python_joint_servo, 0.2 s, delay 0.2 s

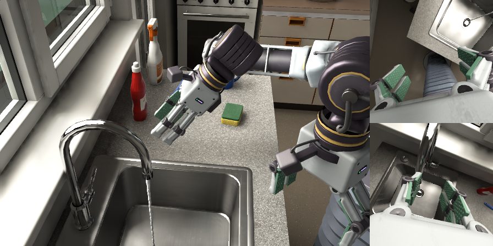R joints 57 68 -31 128 55 -116 76, 515 -401 499, 47 -40 -79, -65 -76 -1, 54. L joints 123 17 -95 85 121 -97 69, 506 -30 562, 0 0 -100, 0 -100 0, 112. Torso joints 410. Camera 880 133 1008, -49 -62 -62, -79 62 0
right.servo_j([0.997, 1.185, -0.549, 2.227, 0.957, -2.022, 1.327])
right.gripper.move(0.054)
left.servo_j([2.145, 0.300, -1.665, 1.491, 2.109, -1.694, 1.199])
left.gripper.move(0.112)
torso.move(0.410)

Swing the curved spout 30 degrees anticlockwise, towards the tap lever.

right.servo_j([1.072, 1.128, -0.751, 2.111, 0.864, -1.907, 1.341])
left.servo_j([2.148, 0.298, -1.663, 1.490, 2.111, -1.695, 1.200])
torso.move(0.409)
